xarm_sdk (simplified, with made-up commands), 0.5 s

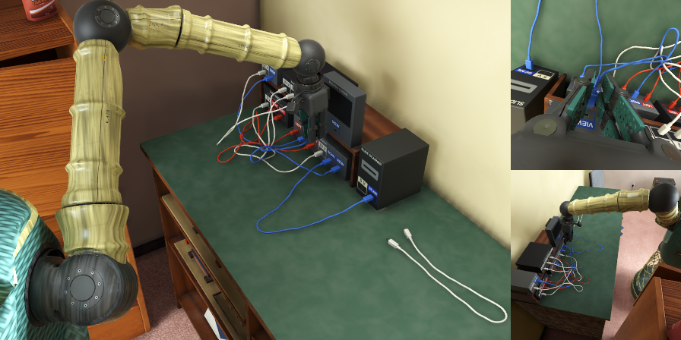R 686 -602 985, 8 -10 -99, 80 59 1, 14. Base. Camera -583 -614 1862, 78 11 -62, 11 -99 -3
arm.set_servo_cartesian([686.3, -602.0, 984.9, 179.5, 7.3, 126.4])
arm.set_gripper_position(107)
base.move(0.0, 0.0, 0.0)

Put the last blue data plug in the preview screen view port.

arm.set_servo_cartesian([695.4, -615.5, 979.6, 179.4, 7.5, 125.2])
arm.set_gripper_position(0)
base.move(0.1, 0.0, 0.0)
